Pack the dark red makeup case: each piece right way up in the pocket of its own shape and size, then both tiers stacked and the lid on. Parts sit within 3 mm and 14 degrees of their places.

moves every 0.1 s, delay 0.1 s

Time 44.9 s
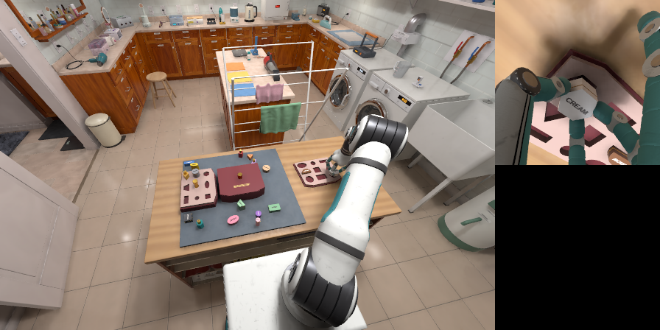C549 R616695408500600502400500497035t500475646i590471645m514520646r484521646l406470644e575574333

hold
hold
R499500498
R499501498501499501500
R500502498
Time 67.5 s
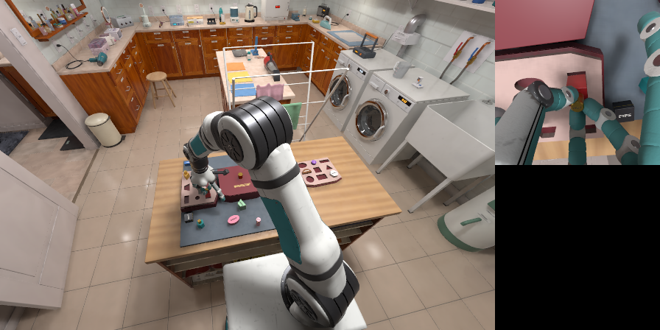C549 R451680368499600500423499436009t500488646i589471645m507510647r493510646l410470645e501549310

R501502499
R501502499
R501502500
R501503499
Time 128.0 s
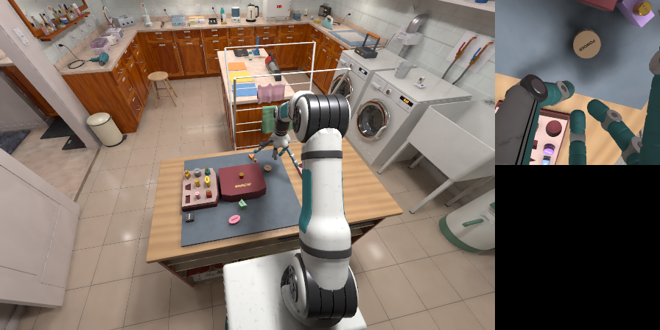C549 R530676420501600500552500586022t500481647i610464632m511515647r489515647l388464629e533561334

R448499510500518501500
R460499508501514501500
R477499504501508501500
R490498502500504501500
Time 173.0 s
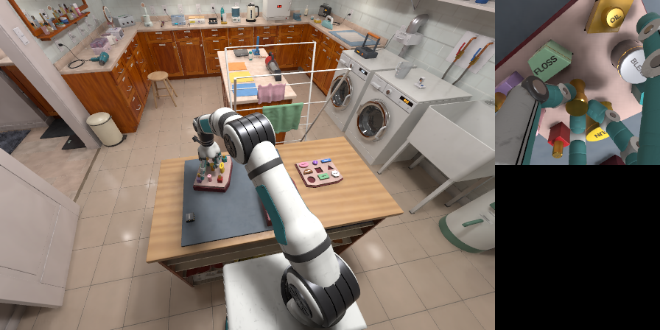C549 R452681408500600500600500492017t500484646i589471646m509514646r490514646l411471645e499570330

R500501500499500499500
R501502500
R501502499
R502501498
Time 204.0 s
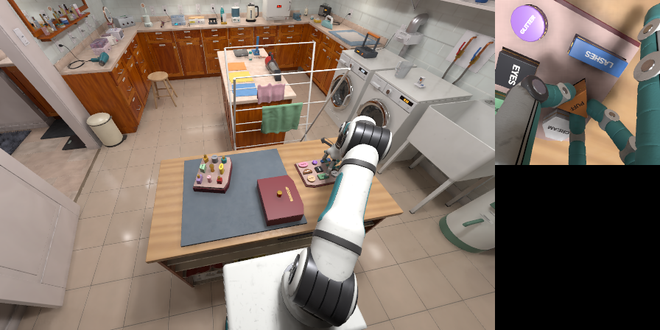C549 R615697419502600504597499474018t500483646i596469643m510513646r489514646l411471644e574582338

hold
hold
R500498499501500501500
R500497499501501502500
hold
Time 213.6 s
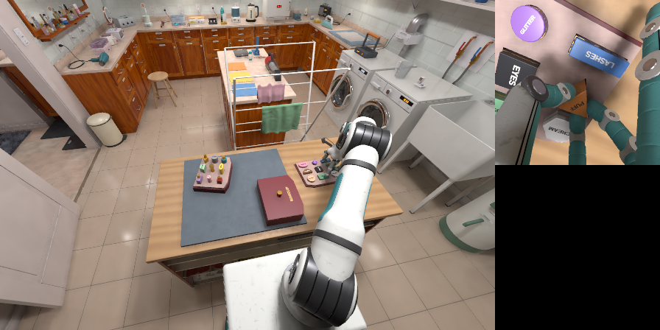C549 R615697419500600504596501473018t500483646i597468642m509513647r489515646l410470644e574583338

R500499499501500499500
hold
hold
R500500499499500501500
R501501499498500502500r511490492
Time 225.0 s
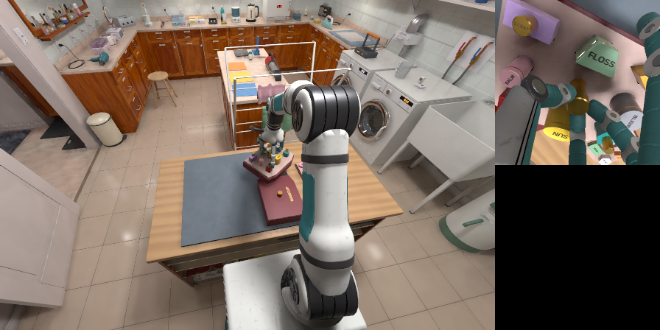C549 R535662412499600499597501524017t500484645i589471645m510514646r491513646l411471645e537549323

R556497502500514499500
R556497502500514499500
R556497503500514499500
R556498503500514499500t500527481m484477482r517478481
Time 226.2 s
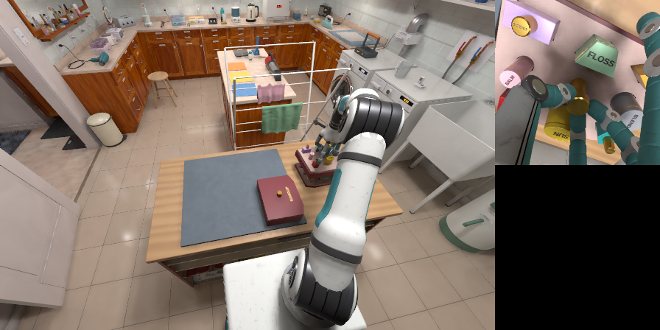C549 R597667415500600499596500472017t500484645i589471645m510514646r491514646l411471645e563562330

R501523499
R499513498
R499504498
R499500498
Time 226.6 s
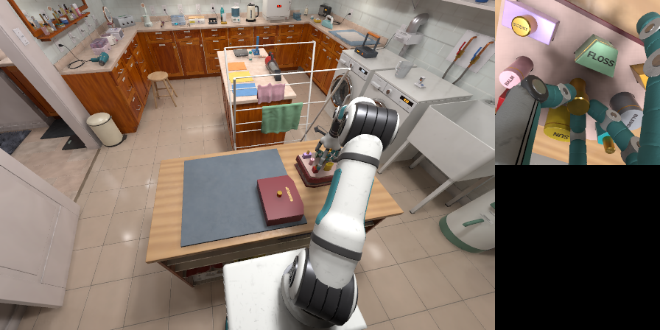C549 R598676415499600499596500471017t500484645i589471645m510514646r491514646l411471645e564565332

R499498499
hold
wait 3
R498498498
Rm483477481r517477480
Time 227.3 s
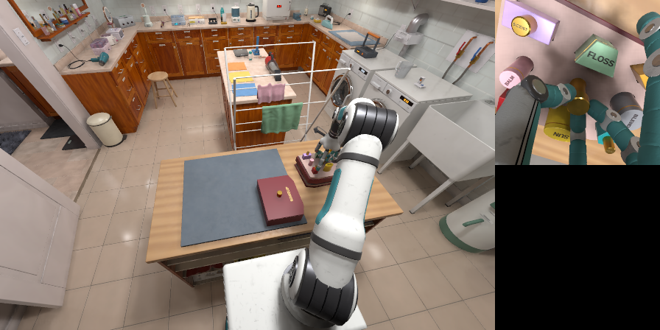C549 R598677415500600499596500471017t500484645i589471645m510514646r491514646l411471645e564565332

hold
hold
R499498499500500499500
R499500500500500498500
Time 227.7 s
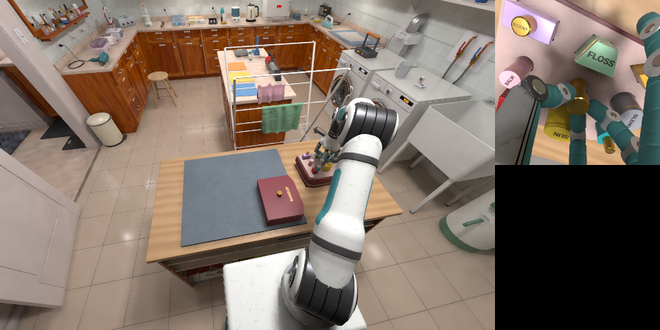C549 R598677415500600499596500471017t500484645i589471645m510514646r491514646l411471645e564565332

R499501500500500498500
R499502499
R499502499
R499503499
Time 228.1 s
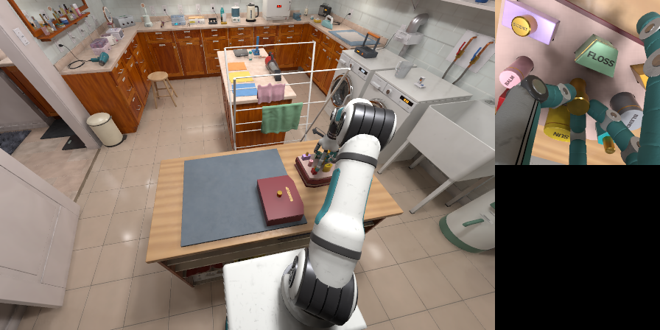C549 R598679415502600499596498471017t500484645i589471645m510514646r491514646l411471645e564566333

R500503499
R500503498
R500502498
R499502499
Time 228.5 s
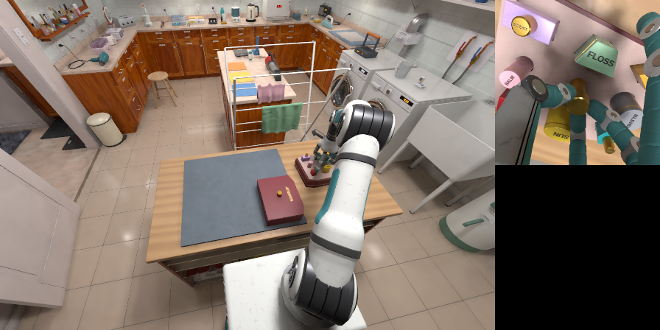C549 R598681415502600499596498471017t500484645i589471645m510514646r491514646l411471645e564567333

R499502499
R499503499
R500503499
R500501499
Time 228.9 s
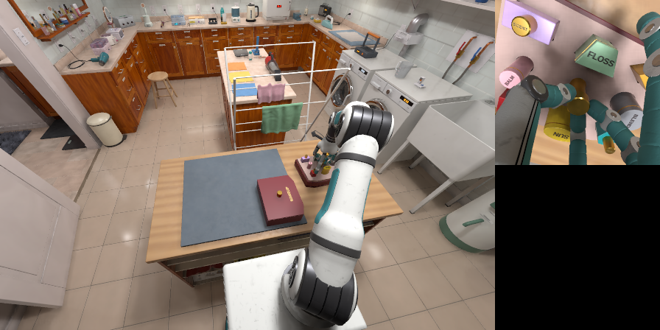C549 R598683415502600499596498471017t500484645i589471645m510514646r491514646l411471645e564568334

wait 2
R499498499t500519488m487484488r513483487
Rt500506497m496495497r504495497
Rt500499500m501500500r500501500
hold
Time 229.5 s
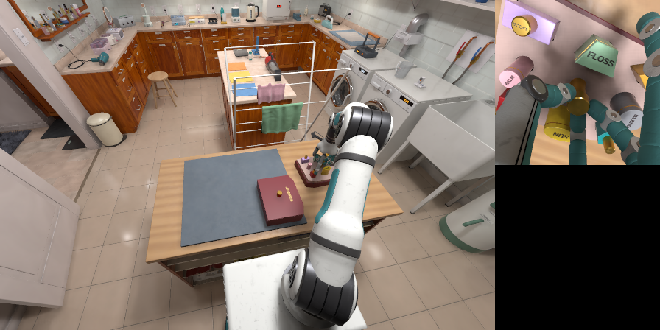C549 R598684415502600499596498471019t500483646i589471645m511515646r490514647l411471645e564568334

Rt500500499m500500499r500500499
Rt500500499m500500499r500500499
Rt500497499i502499499m502503499r498502499l498499499
Rt500496500m503504500r497504500
Rm502503500
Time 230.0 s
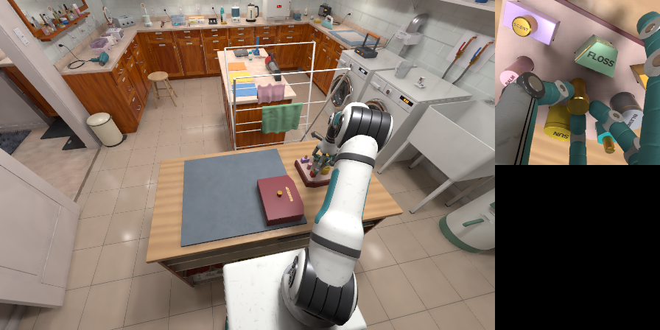C549 R598684415502600499596498471027t500479645i590471645m513518646r488517646l410471644e564568334

Rt500498501i510497495l490497495
R500498498t500499501i516495491r499501500l485495491
R500494498t500499501i515495490l485495490
R499486498i514496489m500499500r500499500l485495489
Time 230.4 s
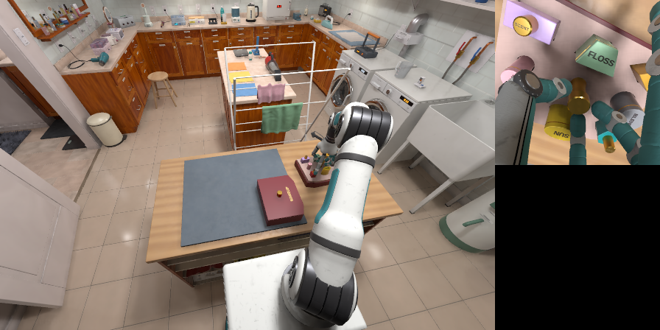C549 R598683415502600499596498471031t500477646i605466636m514519646r486519646l397466637e564568334

R494473495500499500500t500502499m499498499r501497499l491497493
R487463489500497500500t500500501m500500501r500499500l494498495
R475464479500493500500t500500501
R464473470500490500500t500499501i504499496
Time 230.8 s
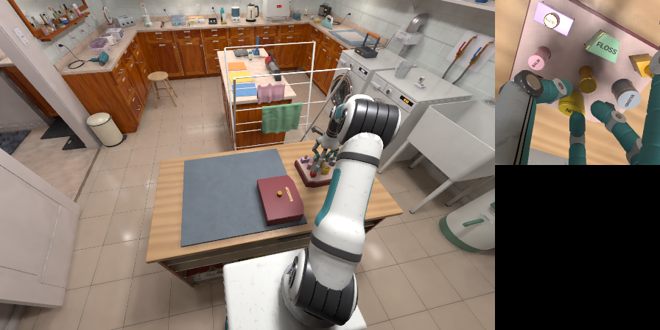C549 R590669409502600500598498478030t500477647i610464632m514519647r487518646l387463629e560558327

R456485464499488500500
R452494461499486501500
R451499461499485501500
R452499461500485501500
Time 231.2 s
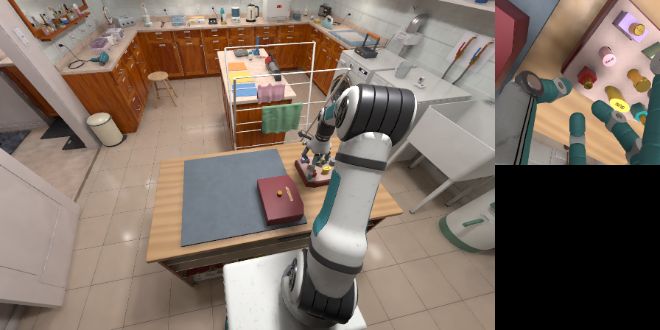C549 R572666395502600500600498497031t500477647i611464631m514519647r487518646l387463629e550544315

R453499460500485501500
R453499460499484501500
R452500461499483501500
R453500462500482501500
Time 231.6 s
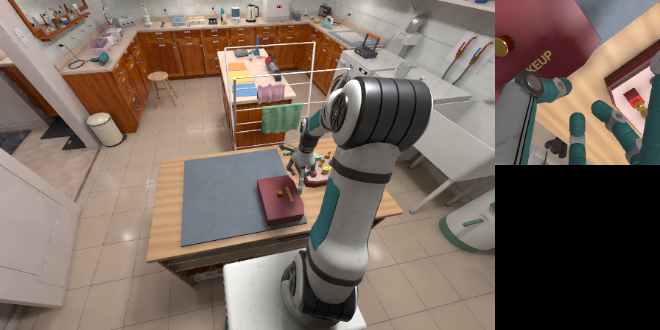C549 R551666379502600500598498521031t500477647i611464631m514519647r487518646l387463629e542536302

R458499465500483502500
R465499470499485502500
R477499480499490501500
R489499490500495501500
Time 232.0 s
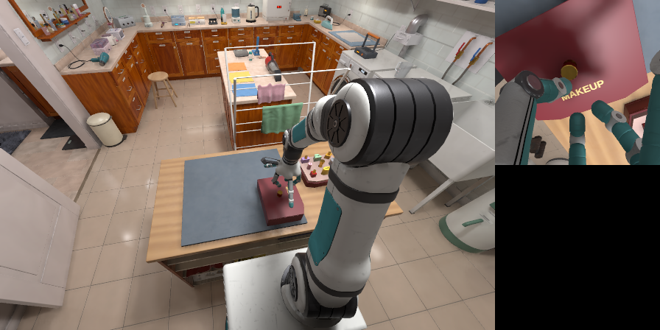C549 R536666366501600500591499541031t500477647i611464631m514519647r487518646l387463629e537533293

R497500497
hold
R501499500
hold
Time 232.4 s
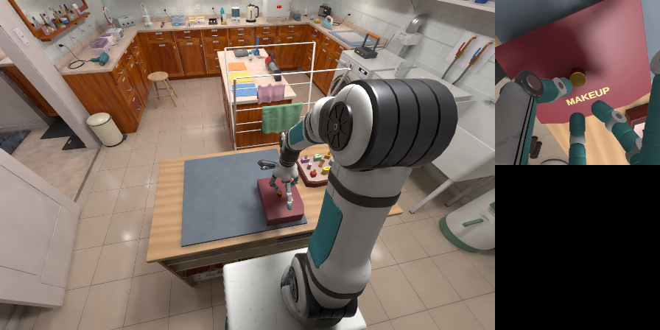C549 R535666366500600500590500543031t500477647i611464631m514519647r487518646l387463629e537533293

R501499499500500500500
hold
R501501499
R501504500
R501511500
R501521499
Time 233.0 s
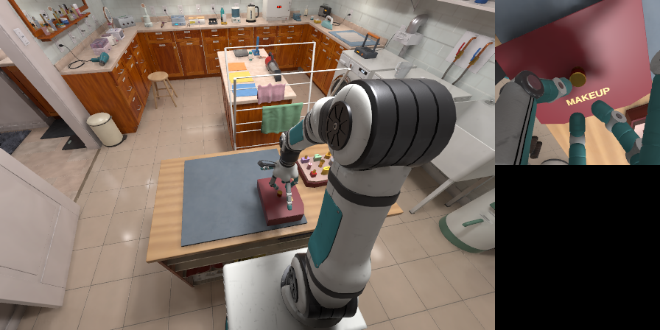C549 R535669366500600500590500543031t500477647i611464631m514519647r487518646l387463629e537533295

R500527499
R500529499
R501523499
R501513499t500501500i502499498m499499500
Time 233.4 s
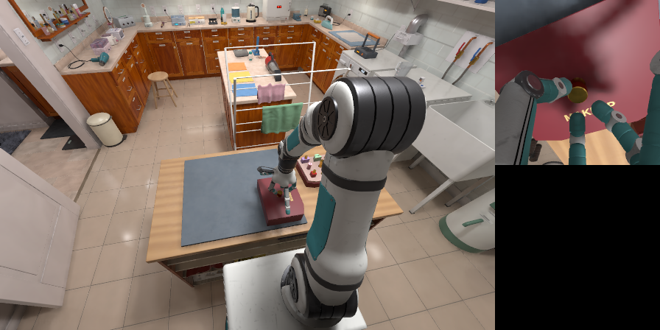C549 R535680366500600500590500543031t500477647i611464631m514519647r487518646l387463629e537537304

R501505499t500505500m497496500r502498501
Rt500506500m496495500r502497501
Rt500506499m496495499r503496500
Rt500505499m496495499r504495499
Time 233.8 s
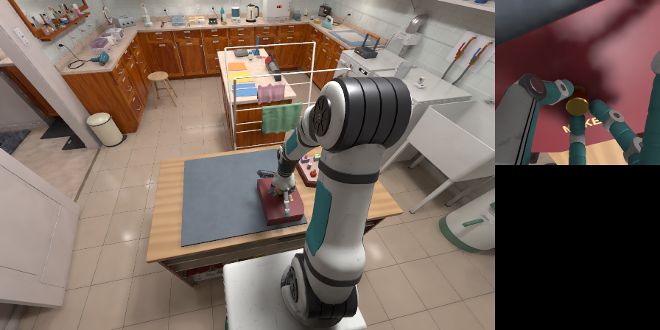C549 R535682366500600500590500543023t500481647i611464631m512516647r488516647l387463629e536538305

Rt500507496m496494496r504494496l501500501
Rt500519489i499500501m490485490r510486490l504501503
Rt500528480i495501504m484478482r516479483l506502505
Rt500529479i493502506m484478482r516479483l506502505
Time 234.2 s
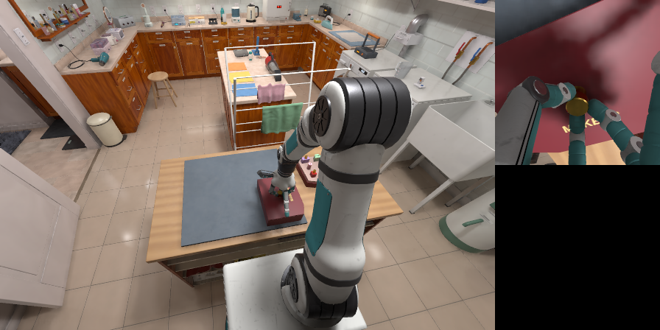C549 R535682366500600500590500543018t500484646i610464632m510514646r489514646l391464632e536538305

Rt500529478i493502506m483477481r517478482l506502505
Ri494502505l506502505
Ri495502504l506502505
Rr517477481l506502504
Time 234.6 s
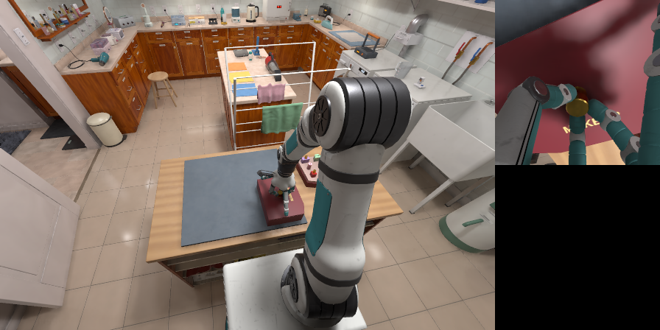C549 R535682366500600500590500543018t500485646i602467638m510514646r489514646l397466638e536538305

Rl506502504
hold
Ri499500501l505502503
R502498499
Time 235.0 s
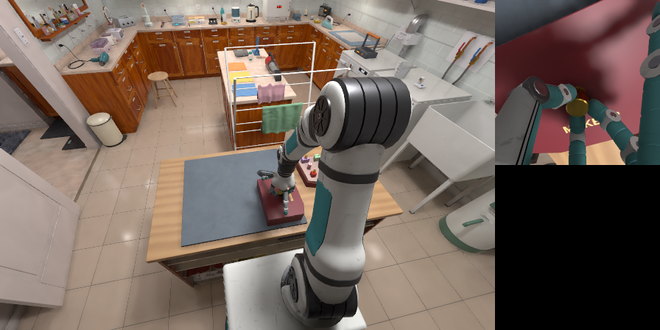C549 R535682366500600500590500543018t500485646i600467640m510514646r489514646l403468642e536538305

hold
Rl503501501
hold
Rt500528479l503501501
Rl503501501
R501495499
R501488499
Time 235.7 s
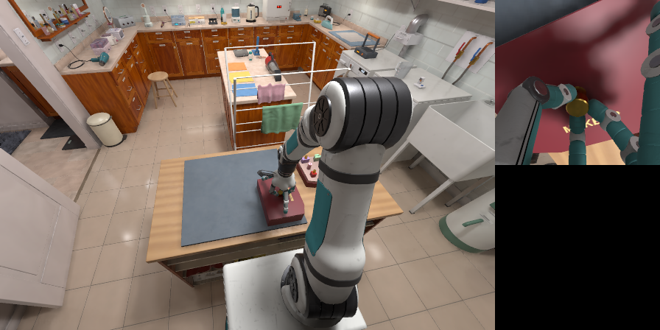C549 R535682366500600500590500543018t500485646i599468640m510514646r489514646l410471644e537537304

R502477500
R505467502500503500500
R512460509500510500500
R522458517500517500500
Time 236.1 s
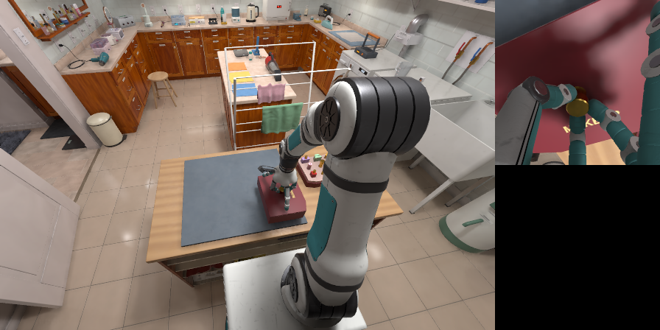C549 R537671367500600500592500539018t500485646i599468640m510514646r490515646l411471645e538534296

R532460525499524500500
R539465531499529500500
R543476533500531499500
R544487534500531499500
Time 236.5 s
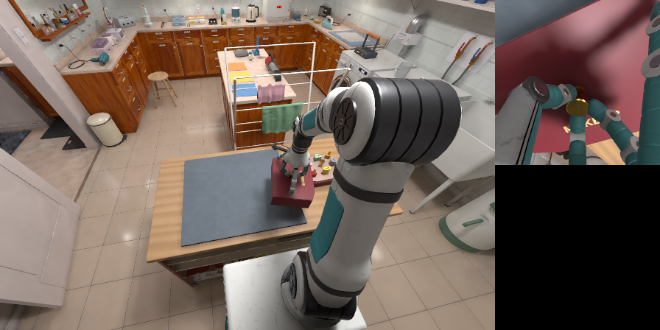C549 R551656378500600500600500503018t500485645i599467640m510514646r490515646l411471645e542534297

R543495533500531499500t500528480m482477480
R543498533501530499500
R543498533501529499500
R543498533500529499500
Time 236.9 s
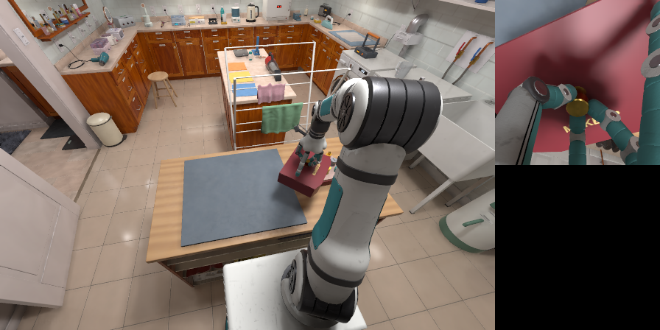C549 R572654395500600499588500453018t500485646i599467640m510514646r489515646l411471645e549541309

R543499534501528499500
R542499533501527499500
R540500531501526499500
R536504528501523499500
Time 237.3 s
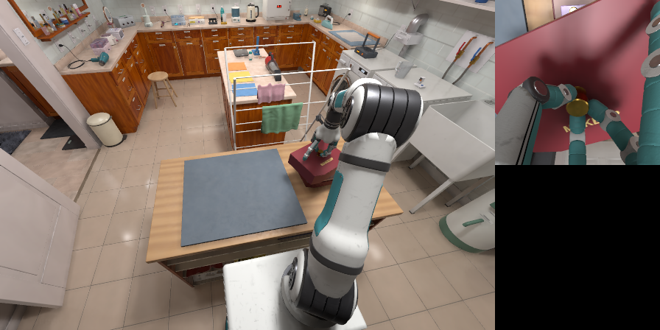C549 R588654407500600499565499424018t500485646i599467640m510514646r489515646l411471645e557551321

R527513521501517499500
R517521513501511500500
R507526505501505500500
R501526500
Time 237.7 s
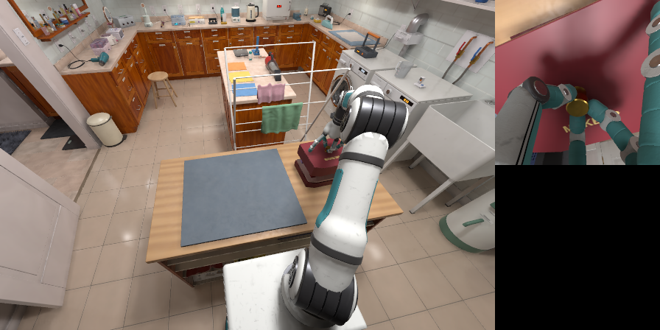C549 R598661416500600500546500411018t500485646i599467640m510514646r489515646l411471645e563561329

R499518499500500499500
R499509499
hold
hold
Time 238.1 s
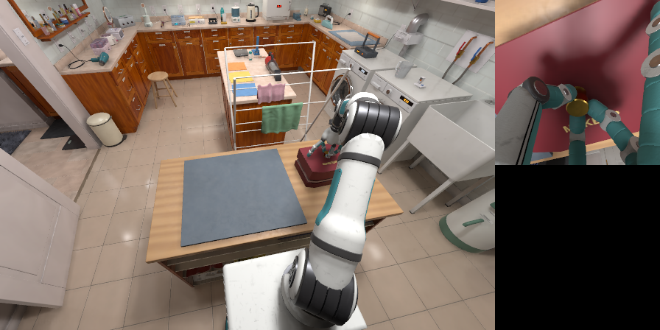C549 R598669416501600499546499411018t500485646i599467640m510514646r489515646l411471645e563563330

hold
hold
Rt500527480r518477480
hold
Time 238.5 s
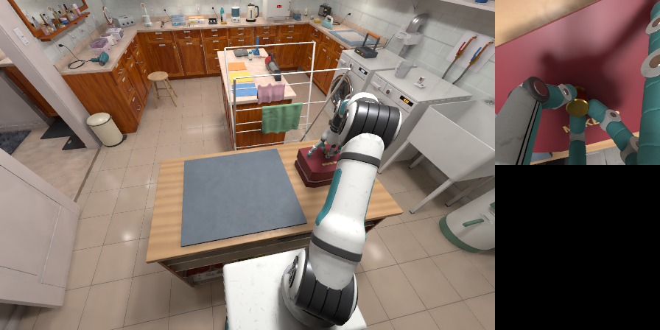C549 R598669416501600500546499411018t500485646i599467640m510514646r489515646l411471645e563563330

R499498498
hold
R499498499
hold
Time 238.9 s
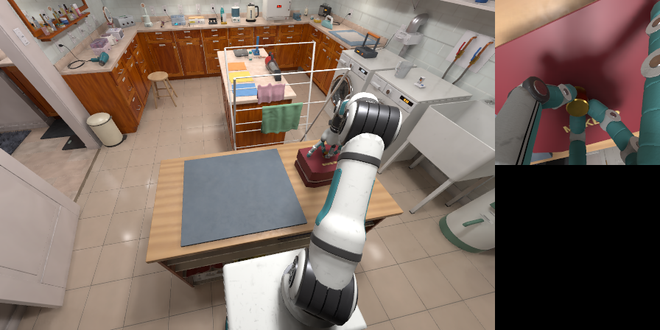C549 R598669416501600500546499411018t500485645i599467640m510514646r490515646l411471645e563563330

hold
hold
R499499499
R498500499499500499500
R498502499
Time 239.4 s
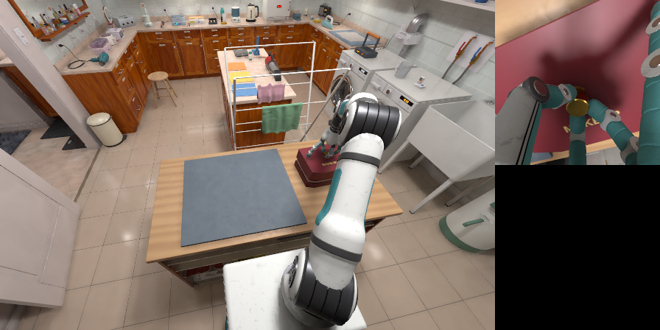C549 R598669416501600499546498411018t500485645i599467640m510514646r490515646l411471645e563563331

R499503499500499499500
R500504499
R500503498
R500503499
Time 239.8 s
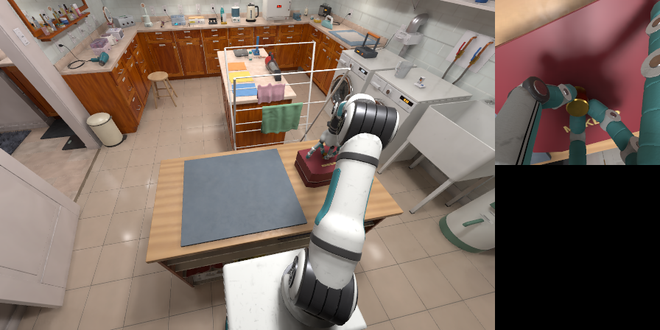C549 R598672416502600499546498411018t500485645i599467640m510514646r490515646l411471645e563564331

R500502499
R499503499
R499503499
R500503499
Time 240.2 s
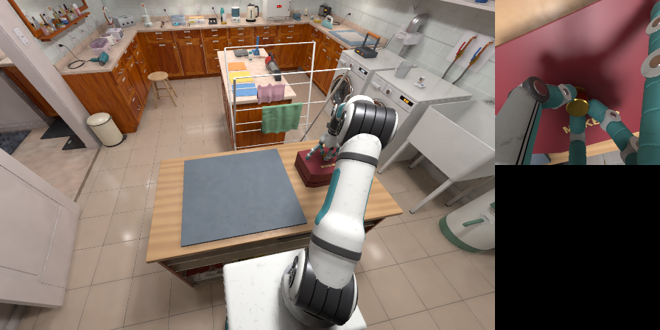C549 R598674416502600499546498411018t500485646i599467640m510514646r490515646l411471645e563565332

hold
hold
hold
R499499498t500518489m487484488r513484488
Rt500505498m497496498r503496498
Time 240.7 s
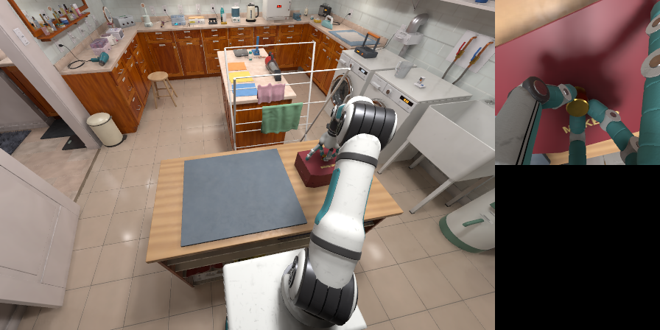C549 R598675416502600499546498411018t500485646i599467640m510514646r489515646l411471645e563565332

R499498499t500499500m500501500r500501500
hold
Rt500500499m500500499r500500499
Rt500500499m500500499r500500499
Rt500497499i501500499m502503499r498502499l498500499
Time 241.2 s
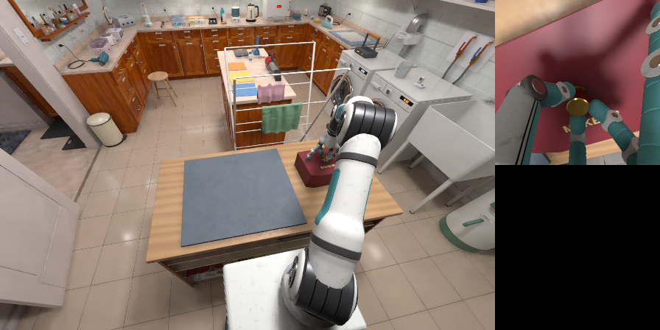C549 R598675416502600499546498411023t500482646i599467640m512516647r488517647l411471645e563565332

Rt500494500i506498496m503504500r497504500l490497495
Ri508498494m503504500l487496492
Ri509497493m502502500r499502500l484494490
R500498498t500499501i508498493l486495490
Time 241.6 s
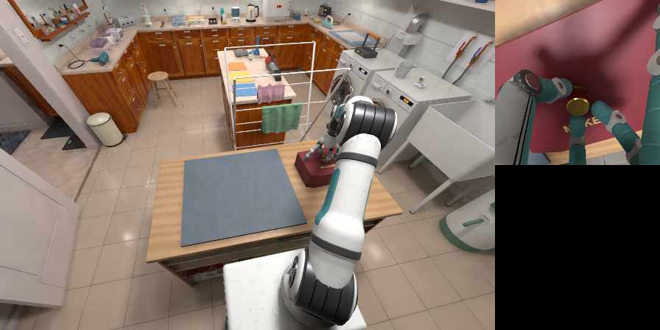C549 R598675416502600499546498411033t500476646i608465634m514520646r486520646l396466636e563565332

R499494495i506498495l490497492
R496487488t500496500m502502500r498502500l494498495
R490474476t500493500i504499496m504505500r496505500
R485464464t500490500i503499497m505508500r494508500
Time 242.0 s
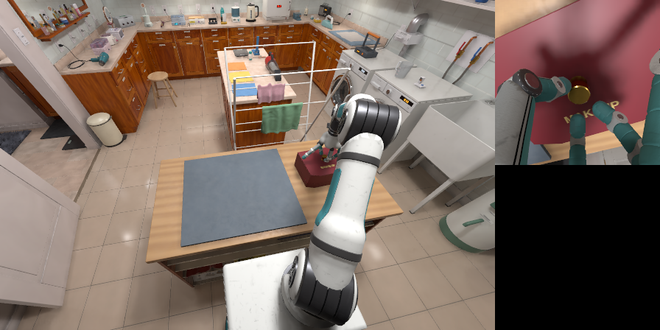C549 R596669411502600499546498411038t500473646i610464632m516522646r484522646l387463629e561558327

R482458455t500492500i503499497m505507500
R482457454
R485459464
R490464476
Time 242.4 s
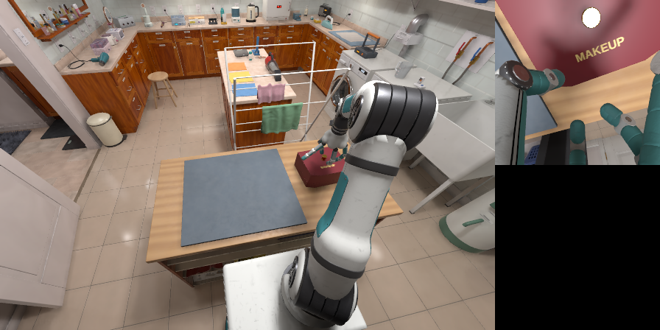C549 R588650393503600500546499411054t500465646i611464631m521528646r480528646l387463629e554542310

R495475488
R499486495
hold
hold
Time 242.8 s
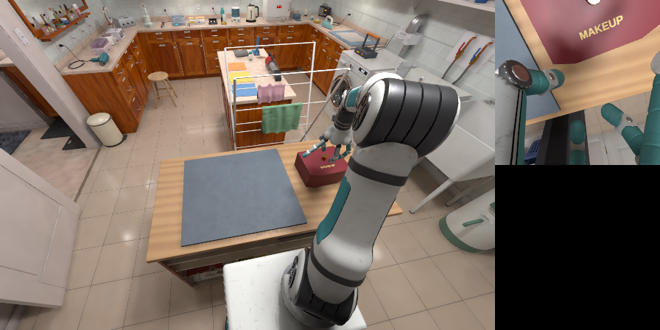C549 R588645391502600499546498411054t500465646i611464631m521529646r480528646l387463629e552539305

R500499499
hold
hold
hold
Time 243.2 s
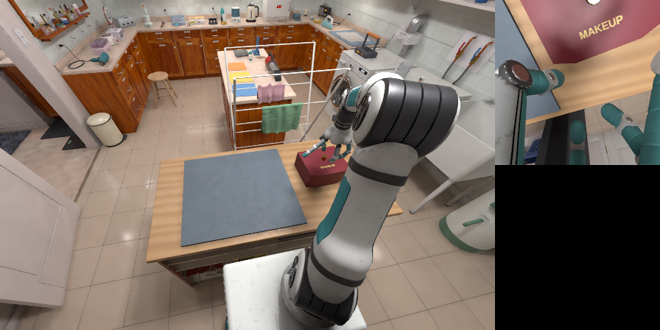C549 R587644391502600499546498411054t500465646i611464631m521529646r480528646l387463629e552539305

hold
hold
hold
hold
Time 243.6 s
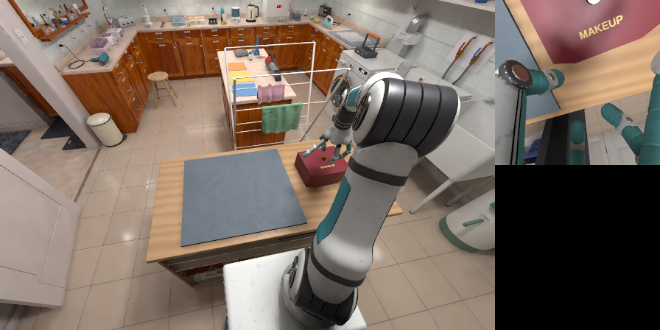C549 R587644391502600499546498411054t500465646i611464631m521529646r480528646l387463629e552539305

done
